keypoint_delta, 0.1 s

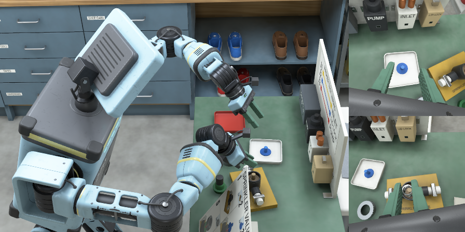R 183 1344 1330, 65 74 19, 28 0 -96, 18. L 226 1345 1536, 58 77 -27, -43 1 -90, 47. Base. Camera 1501, -3 65 76, 100 5 0

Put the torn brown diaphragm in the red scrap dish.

R475466479502499489493499524 L494501459499502512487502469 B500500500
